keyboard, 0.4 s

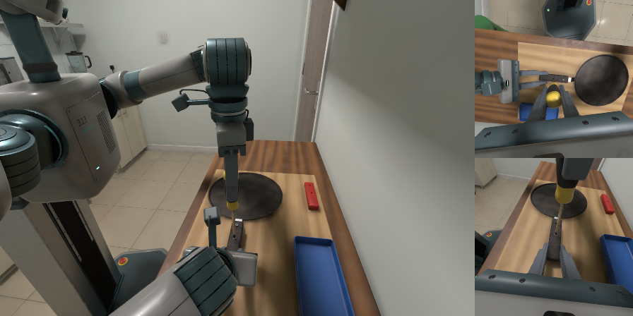R -24 456 346, 10 70 70, 99 0 -15, 29. L -20 298 388, 0 100 0, -11 0 99, 29. Base. Camera 505, -1 49 87, 100 2 0

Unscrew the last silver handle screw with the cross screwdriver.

R> x29 L> d1 s2 q46 x29
